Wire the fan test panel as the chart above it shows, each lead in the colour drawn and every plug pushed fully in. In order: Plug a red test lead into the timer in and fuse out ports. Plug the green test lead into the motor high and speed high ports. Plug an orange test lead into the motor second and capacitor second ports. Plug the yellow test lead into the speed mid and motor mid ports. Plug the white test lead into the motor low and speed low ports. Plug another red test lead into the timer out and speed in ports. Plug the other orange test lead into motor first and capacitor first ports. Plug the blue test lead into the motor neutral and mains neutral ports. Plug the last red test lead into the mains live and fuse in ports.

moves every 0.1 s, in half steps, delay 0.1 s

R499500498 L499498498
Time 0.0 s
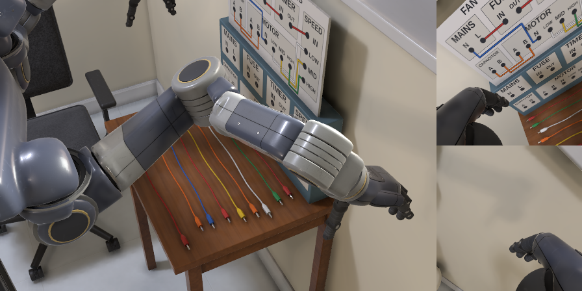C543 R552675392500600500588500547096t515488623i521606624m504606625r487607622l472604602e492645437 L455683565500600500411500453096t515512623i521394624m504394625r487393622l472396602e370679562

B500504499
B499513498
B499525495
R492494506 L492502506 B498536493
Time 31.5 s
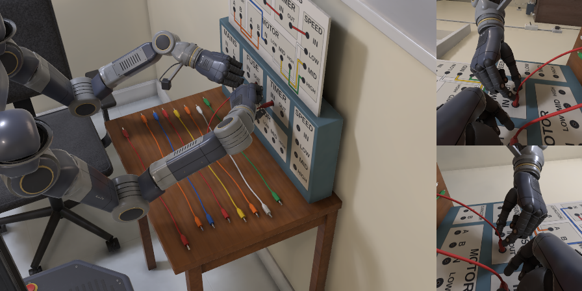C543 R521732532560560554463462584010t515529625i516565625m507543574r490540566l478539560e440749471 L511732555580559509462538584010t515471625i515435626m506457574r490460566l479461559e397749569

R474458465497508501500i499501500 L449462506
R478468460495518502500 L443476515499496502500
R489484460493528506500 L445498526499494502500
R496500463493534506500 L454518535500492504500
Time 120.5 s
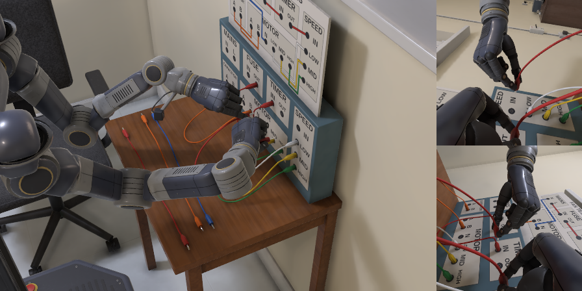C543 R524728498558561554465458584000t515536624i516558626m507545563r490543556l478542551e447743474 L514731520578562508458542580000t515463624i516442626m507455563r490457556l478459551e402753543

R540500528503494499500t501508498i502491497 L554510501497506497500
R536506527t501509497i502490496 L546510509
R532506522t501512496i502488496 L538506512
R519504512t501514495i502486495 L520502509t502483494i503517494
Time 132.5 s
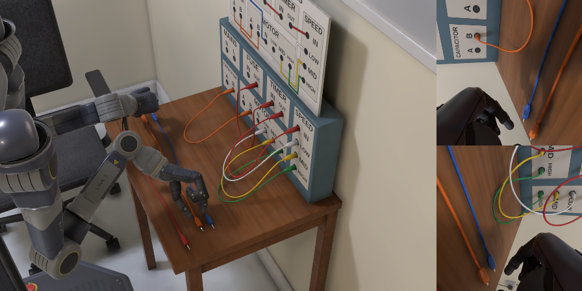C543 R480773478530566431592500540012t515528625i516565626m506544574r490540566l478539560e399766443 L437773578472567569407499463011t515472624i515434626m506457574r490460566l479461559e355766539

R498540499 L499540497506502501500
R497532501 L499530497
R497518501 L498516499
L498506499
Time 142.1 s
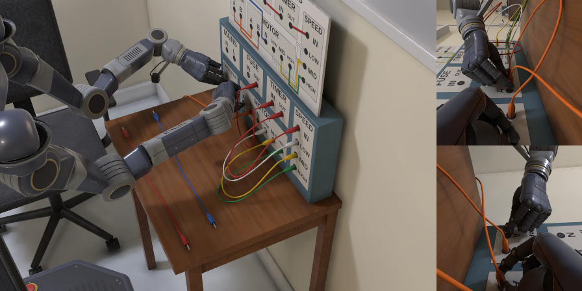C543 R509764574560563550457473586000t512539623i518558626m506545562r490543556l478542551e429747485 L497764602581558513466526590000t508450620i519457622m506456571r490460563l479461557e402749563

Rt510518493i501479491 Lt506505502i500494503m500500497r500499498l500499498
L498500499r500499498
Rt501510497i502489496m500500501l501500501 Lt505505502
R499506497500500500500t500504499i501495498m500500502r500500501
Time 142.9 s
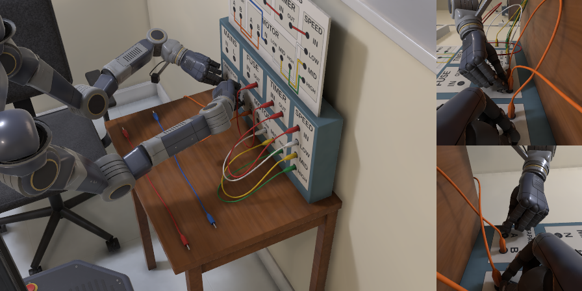C543 R510762574561562550457473586000t514541624i516554625m506543570r490541562l479539556e429746485 L497765602580558513466526590000t509450620i519455623m506456569r490459561l479460555e402749563

R493506495t501487501i499512500m500500502r500500502l500500502 L495498496t503513502i500488503m500500503r500500502l500500502
R493502497i499511499m500500502 L493498495t503518502i500483503m500500505r500501504
Rt500497500i499503500m500500502r500500502 Lt502517502i499484502m500500505r500501505l500500503
Ri500498501m500500502 Lt501510501i499488500r500500502
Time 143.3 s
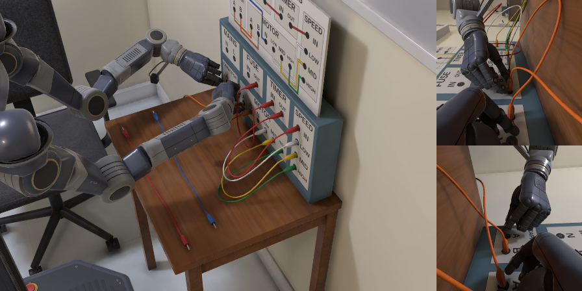C543 R509763574561562550457473586012t515528625i515567625m506543573r490540565l478539559e429747485 L496765602580558513466526590000t512465622i520445627m506456572r490460564l478460557e401749563

Ri500497501r500500501 Lt501504501i498490500r500500501
R493502497500502500500t500501500 L495498496499498502500t502501501i498497498l500501501
R485508494500504500500 L489496491498494504500i498499499
R479508493500506500500 L482496486498494506500t501499501
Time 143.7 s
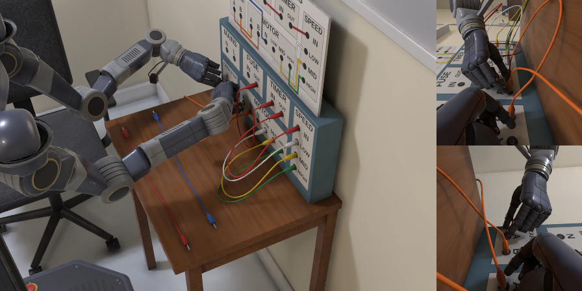C543 R508764574561562549458473587010t515530624i515565626m507543574r490540566l478539559e427748484 L495765601579559514464526590011t513471623i517435626m506456574r490460566l478461559e400751561

R478506490500506500500 L480496487498494506500i499501499l501500501
R482506492 L485498489498496504500t501499500
L494498493499498502500
Lt502500500i499500500
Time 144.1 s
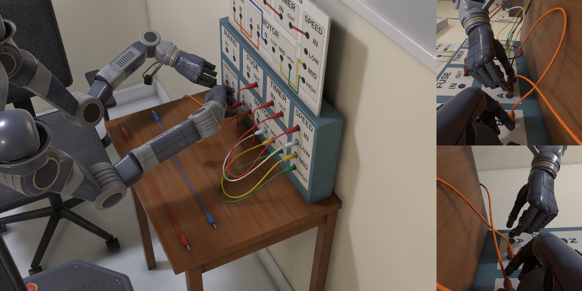C543 R504766572562563547460473588009t515530624i515564626m507543574r490540566l478539559e424751482 L492764599577562516460527588009t514470624i516437625m506456574r490460566l479461560e398753559

hold
hold
hold
hold
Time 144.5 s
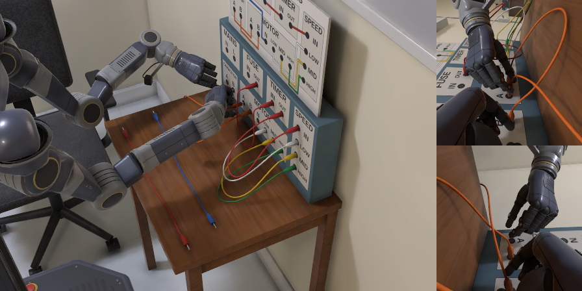C543 R504766572562563547460474588009t515530624i515564626m507543574r490540566l478539559e424751482 L492764599577562516460527588009t515471624i516436626m506456574r490460566l479461560e398753559

R499496497
hold
hold
hold
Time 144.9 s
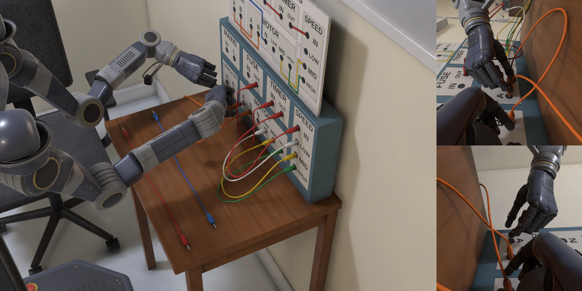C543 R504765572562563547460474588009t515530624i515564626m507543574r490540566l478539559e424751482 L492764599577562516460527588009t515471624i516436626m506456574r490460566l479461560e398753559

hold
hold
hold
hold
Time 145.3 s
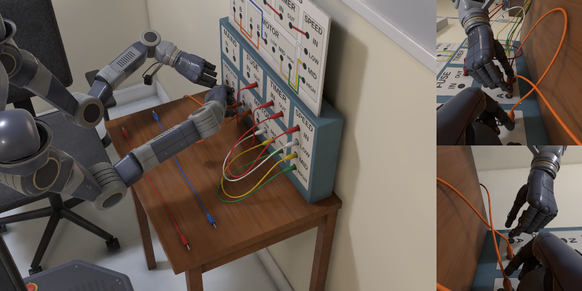C543 R504765572562563547460474588009t515530624i515564626m507543574r490540566l478539559e424751482 L492764599577562516460527588009t515471624i516436626m506456574r490460566l479461560e398753559

hold
hold
hold
hold
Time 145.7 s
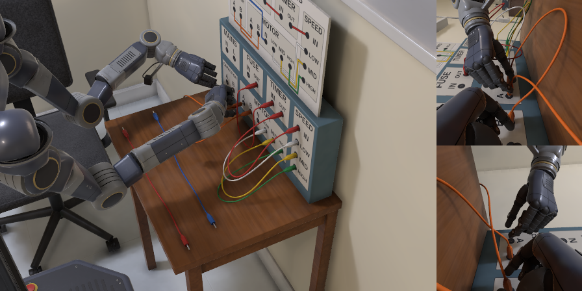C543 R504765572562563547460474588009t515530624i515564626m507543574r490540566l478539559e424751482 L492764599577562516460527588009t515471624i516436626m506456574r490460566l479461560e398753559

hold
hold
hold
R499496497501502498500t500505500i501493500 L498498499t499496500i500505500
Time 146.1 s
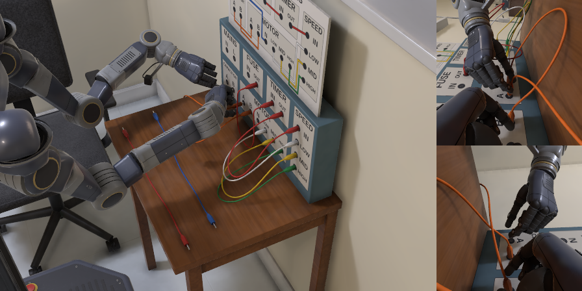C543 R504765572562563547460474588009t515530624i515564626m507543574r490540566l478539559e424751482 L492764599577562516460527588009t515471624i516436626m506456574r490460566l479461560e398753559

hold
R496496498t500505500i501493500 Lt500496500i501506500
Rt500505500i500498499 Lt501497500i501506500
Rt500505500 Lt500497500i500506500
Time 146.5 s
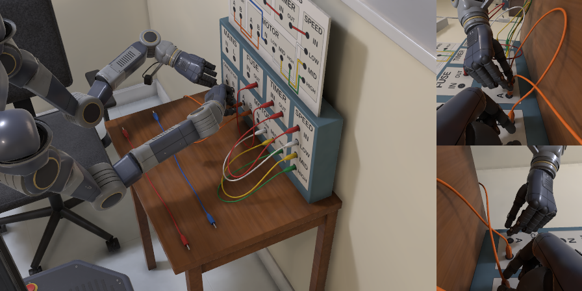C543 R504765572563562547461474588001t515535625i516558626m507543575r490540566l478539559e423751482 L492764599577562516460527588001t515466624i516443626m506456574r490460566l479461560e398753559

Rt500501499i500496499 Lt500497501i500506500
R503498499t501506497i502488497m500500498r500500499l501500499 L503498499t500497500i501505499
R506498501t501512495i503482494m500500497r500500497l501500497 L504498500t500496500
R509498500t502518494i504481493m500500497 L506498502t500495500i500501500
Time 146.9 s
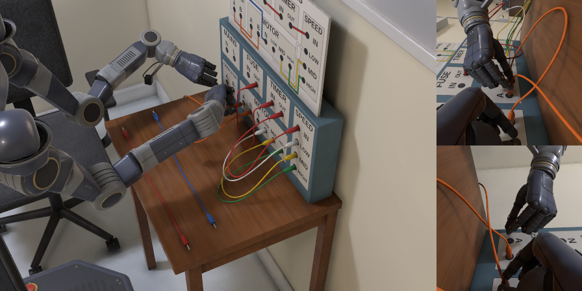C543 R505765573563562547461474588000t515536624i516556626m507544573r490540565l479539559e423751482 L493764599577562516460527588000t515463624i517449625m506456574r490460566l479461560e398753559

R512498498t501520492i503481492m500500497r500500497l501500497 L506498502t500495500
R513498499m500500497r500500497l501500498 L508498501t500497500
R515498500t501518493i497481491m500500497l500501498 L507498503t500493498i501508498m500500499l500500499
R515494500t501514495i494486493m500500497r500500497l500500498 L505498504t501493497m500500497r500500497l500500497
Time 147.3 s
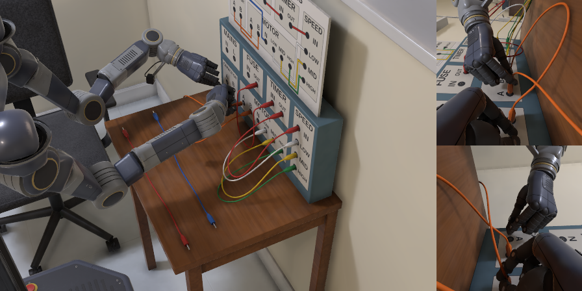C543 R506765572562563547461474588000t515542622i523550624m507544569r490540561l479539555e425750483 L494764600577562516461526588000t515460625i517448626m506456574r490460566l479461560e399751560

R515490500m500500497l500500498 L503496503t501495498i501506498
R517486501m500500497r500501497l500501498 L504496500m500500497r500500497l500500497
R515488505m500500497l500501498 L505498498m500500497r500499498
R515490505m500500497r500501498 L505500498i501504499r500499498l500499498
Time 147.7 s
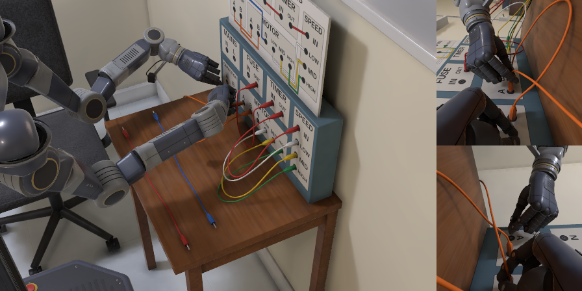C543 R507765573562563546461474588000t517542623i524549624m507544565r490541558l479540552e426749484 L495764601577562516461527588000t515460624i517449625m506456570r490460562l479461556e400751561

R514490502m500501498r500501498l500501499 Lm500500498
R512488498 L499498502r500499499
R512486497m500501499r499501499 L498498504
Rr499502499 L501496503t500496498
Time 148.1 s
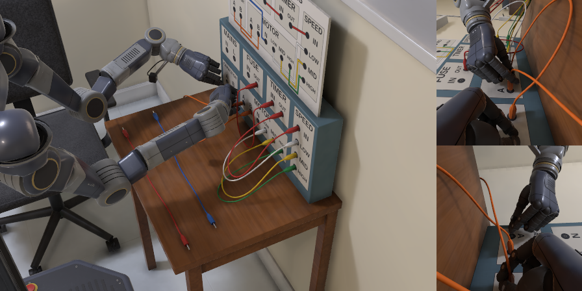C543 R508766573562563546460474588000t517542622i524549624m507545563r490542556l478541551e426749484 L496764602577562516461527588000t515460624i517449626m506456568r490459561l478460555e401750562

R512484497 L503496499
hold
R513484499
hold
L499498497
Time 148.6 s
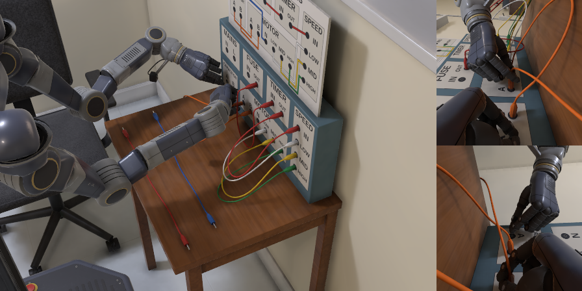C543 R508766573562563546460474588000t517542622i524549624m507545563r490543556l478541551e427749484 L496764602577562516460527588000t515461624i517449625m506456568r490459561l478460555e401750562

hold
Li500503499
hold
L500498496
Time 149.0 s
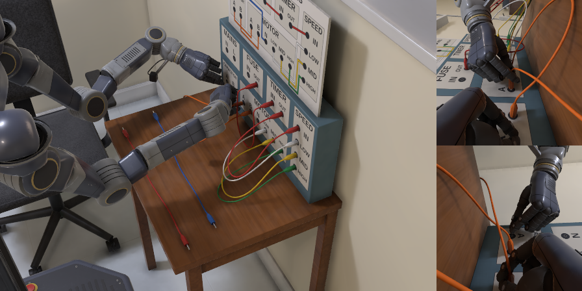C543 R508766573562563546460474588000t517542622i524549624m507545563r490543556l478541551e427749484 L496764602577562516460527588000t515461624i517449625m506456568r490459561l478460555e401750562

hold
Lt500496499
Li501502499
hold
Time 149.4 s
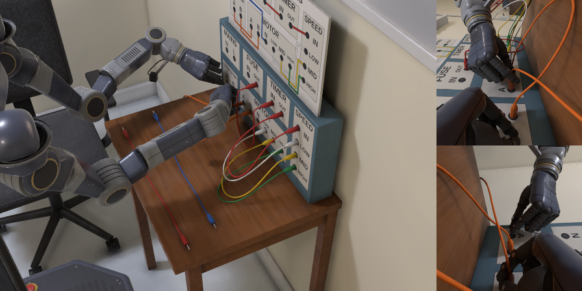C543 R508766573562563546460474588000t517542622i524549624m507545563r490543556l478541551e427749484 L496763602577562516460527588000t515461624i517450625m506456568r490459561l478460555e401750562

hold
Lt500496499i500499500m500500501r500500501l501500501
Lm500500502l501501501
Lr500501502l500501501
Lt500496498m500500502l500501501
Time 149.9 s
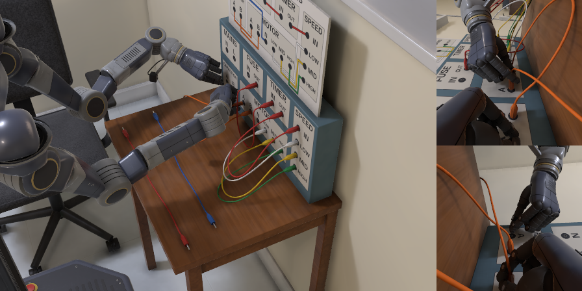C543 R508766573562563546460474588000t517542622i524549624m507545563r490543556l478541551e427749484 L496763602577562516460527588000t514462625i518451625m506456570r490459562l479460556e401750562

Ll500500501
hold
Lt500495499i501500500m500500499
R510484498i495488494 Lr500499499l500500499
R508484497t500506497i494495497m500499503r500499502l500500501 Lm500500498r500499498
R508482497t500495501i494505500m500498507r500498506l501498506 Li499499500
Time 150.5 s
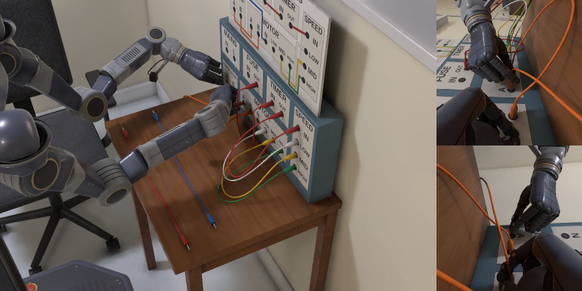C543 R508766573562563546460474588000t516542622i522550624m507545563r490543556l478541551e427749484 L496763602577562516460527588000t514462624i518451625m506456570r490459563l479460557e401750562

R511478496t501489502i497512501m500500508r501496507l501498505 Lt500496498
R511478494505502498500t501488502i498515502m500501507r500498507l500499503 Li499498500m500500501r500500501
Ri497516502m500500505l500500502 Li500499500
R506478496t500497500i497511501m500500502r500501503
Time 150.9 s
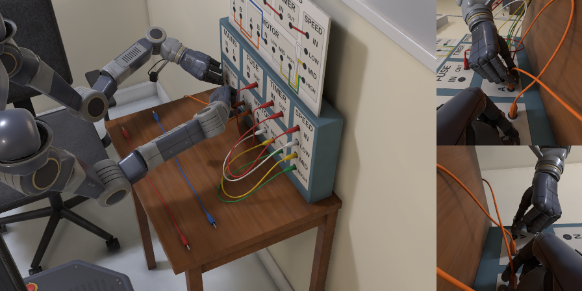C543 R508766573562563547460474588003t515533624i517558624m507544571r490540563l479539556e426749483 L496764602577562516460527588000t514462624i518451625m506456569r490459561l478460556e401750562

R491498496i498503500m500500501 Lm500500499r500500499
R484504497i500498500m500500501l500500502 Ll501499499
R479502498i500496500
R478502495
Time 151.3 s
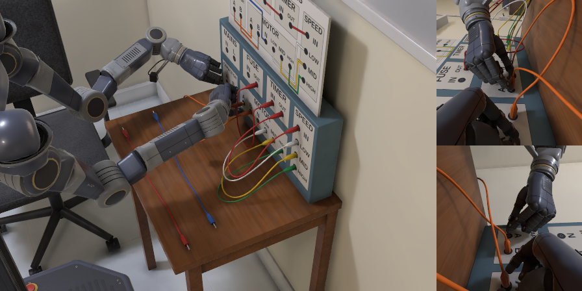C543 R507764573563562547461473588011t515530624i515567625m507544574r490540566l478540558e425750483 L496764602577562516460527588000t514462624i518451625m506456569r490459561l479460555e401750562

R486500496i500498500l501500501
hold
hold
hold
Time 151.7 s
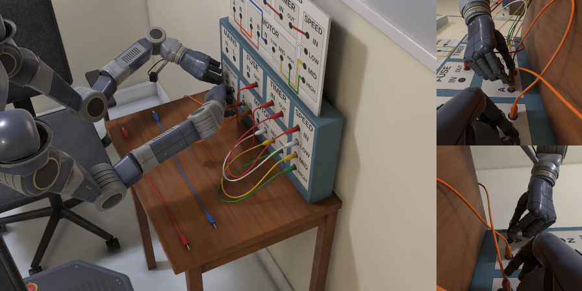C543 R505765572563562547461473588010t515530624i515564625m507544574r490540566l479539560e424751482 L496764602577562516460527588000t514462624i518451625m506456569r491459561l479460555e401750562

Rt500504500i501495500
hold
Ri500495500
Rt500503500i500495500
Rt500503500i500495500
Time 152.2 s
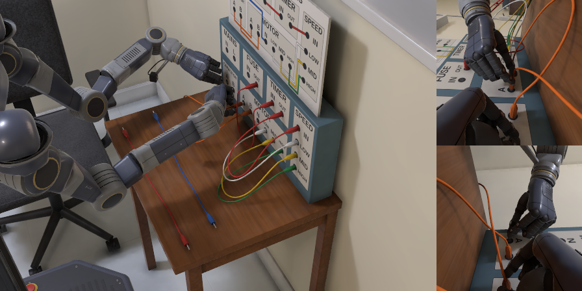C543 R504765572563562547461473588004t515533624i516560626m507544574r490540566l479539560e424751482 L496764602577562516460527588000t514462624i518451625m506456569r491459561l479460555e401750562

Rt500503501i500499500
R501498498t500504500
R504498500t500503499i501494498
R509496500t500507497i502488496m500500497r500500497l500500498
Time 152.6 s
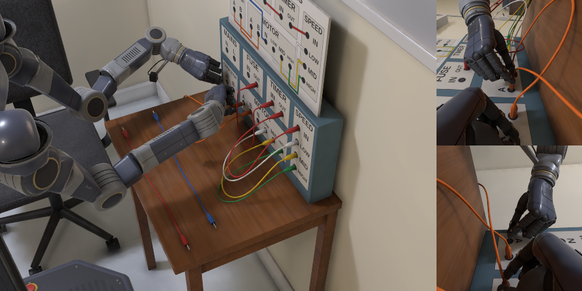C543 R505765573563562547461473588000t515536625i516558626m507544574r490540566l479539560e424751482 L496764602577562516460527588000t514462624i518451625m506456569r491459561l479460555e401750562

R509494500t501509496i503485495 Lt500496498i500498500
R512494498t501513495i503485494m500500497r500500497l501500497
R514494497t500515494i502484494m500500497r500500497
R515492496t500517494i502483493m500500497r500500497l501500498
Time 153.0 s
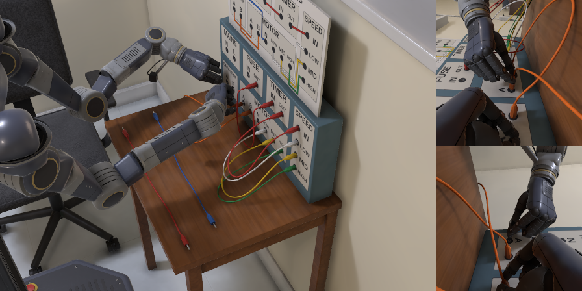C543 R505764573562562547460473588000t517536624i517555625m507544571r490540563l479540557e425750483 L496763602577562516460527588000t514462623i518451625m506456569r490459561l479460555e401750562

R518492495t500519493i503481492m500500497r500500497l500500498
R519494497m500500497r500500497l500500498 Li500498500
R520494500m500500497l500500498
R520494500m500500497r500501497l500501498 L501500498
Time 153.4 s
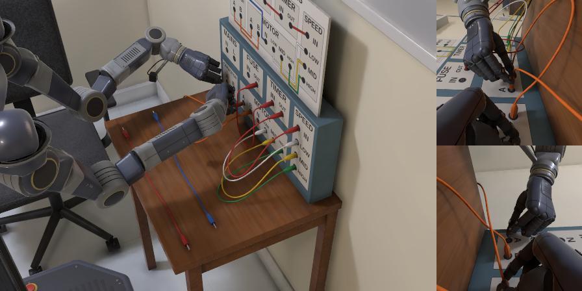C543 R505764573562563548460473587000t517536624i516555625m507544567r490540559l479540554e426750483 L496763602577562516460527588000t514462623i518451625m506456569r491459561l479460555e401750562

R520496500
R521496496t499518493m500500497l500501498
R520494494
R518492493t499519493m500501498r499501499l500501499
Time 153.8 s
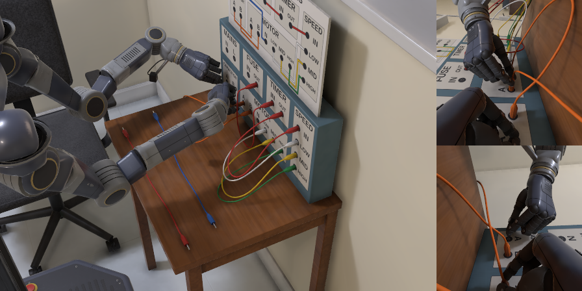C543 R506764573562563548460473587000t517536624i517555625m507544564r490541557l479541552e426749483 L496764602577562516460527588000t514462623i518451625m506456569r491459561l479460555e401750562

R518490495
hold
Rt499518493r500501499
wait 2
R509496495t499509497i501490496 L492502492t500498499i500496500
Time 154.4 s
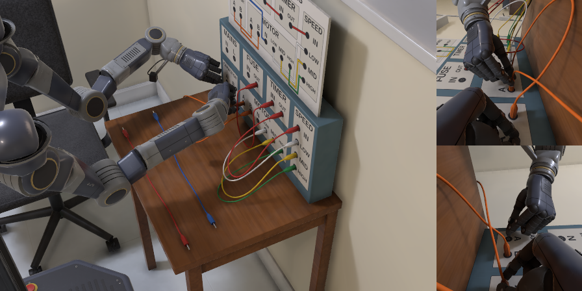C543 R507764573562563548459473587000t517536624i517555625m507545562r490543556l478542551e426749484 L496763602577562516460527588000t514462623i518451625m506456569r491459561l479460555e401750562

R501498494t500501500i500499500 L486502487t500504500i500489502m500500502r499500502l500500502
R491494490t500498500i500501500 L480494487t500511501i499482502m500500505r500501504
R480484485t500497500i500502500 L474484489t500512501i497481501m500500505r500501505
R467468475t500495500i500502499e475514493 L464468489500498500500i498488499r500501503l500500502
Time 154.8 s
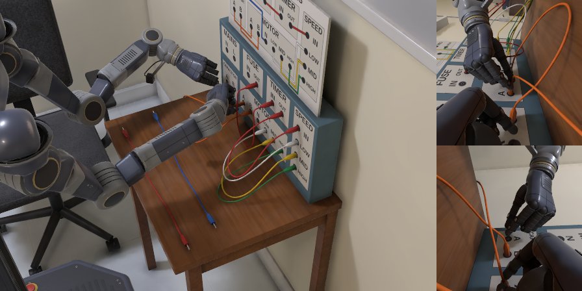C543 R505764572563562547461473588001t517535624i516558626m507545562r490543556l478542551e425750482 L493763600577562516460526588006t514469624i518440627m506456572r490460564l479460557e399752560

R459458469498502499500t500494500i499508499m500500502r500499502l500499501 L456456490499494502500t500503500i498496499
R448464469496504498500t499496500i499507500m500497504r500497503l500500503 L460462487498484506500
R441476470495506496500t499497500m500500505r500498506l500499504 L470476485497472507500t500499500l500501501
R440486472495506496500m500498506r500499504l501497504 L476486485497466507500
